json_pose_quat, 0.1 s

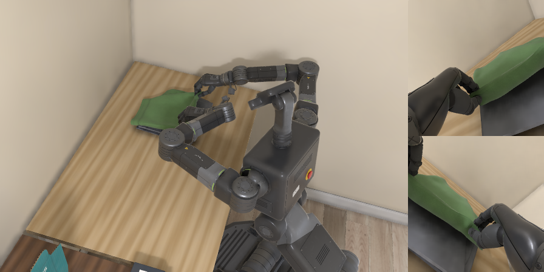R 581 -243 90, 34 19 -92, 82 43 39, 0, tips 23 47 121, 21 63 127, 4 56 126, -13 50 122, -27 52 109. L 515 -51 89, 36 13 -92, -87 -32 -39, 2, tips 16 -42 122, 20 -60 127, 4 -58 126, -13 -53 122, -28 -52 109. Base. Camera -241 1024 1424, 35 -58 -73, -80 -59 9
{"right": {"position": [0.581, -0.243, 0.090], "rotation": [0.100, 0.506, 0.840, 0.171], "gripper": 0.000, "thumb": [0.023, 0.047, 0.121], "index": [0.021, 0.063, 0.127], "middle": [0.004, 0.056, 0.126], "ring": [-0.013, 0.050, 0.122], "little": [-0.027, 0.052, 0.109]}, "left": {"position": [0.515, -0.051, 0.089], "rotation": [0.162, -0.804, 0.561, -0.113], "gripper": 0.002, "thumb": [0.016, -0.042, 0.122], "index": [0.020, -0.060, 0.127], "middle": [0.004, -0.058, 0.126], "ring": [-0.013, -0.053, 0.122], "little": [-0.028, -0.052, 0.109]}, "base": [0.000, 0.000, 0.000]}

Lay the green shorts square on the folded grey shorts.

{"right": {"position": [0.572, -0.247, 0.080], "rotation": [0.100, 0.506, 0.840, 0.167], "thumb": [0.022, 0.079, 0.101], "index": [0.019, 0.032, 0.114], "middle": [0.005, 0.044, 0.119], "ring": [-0.013, 0.051, 0.122]}, "left": {"position": [0.505, -0.055, 0.079], "rotation": [0.160, -0.805, 0.561, -0.111], "gripper": 0.000, "thumb": [0.022, -0.078, 0.100], "index": [0.020, -0.032, 0.113], "middle": [0.005, -0.045, 0.119], "ring": [-0.012, -0.050, 0.121]}}
